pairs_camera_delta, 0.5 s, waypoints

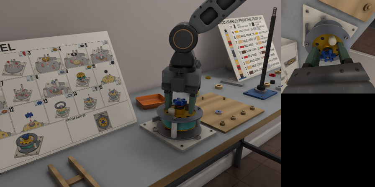R 109 34 698, 0 93 36, 93 13 -34, 53. Base. Camera 1119, -1 -93 -36

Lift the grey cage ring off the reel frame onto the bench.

position x=+0 y=+7 z=+3 rotation rx=+0.0 ry=+0.0 rz=+0.1 grip=+11 | base forward=+0 left=+0 turn_left=+0.0
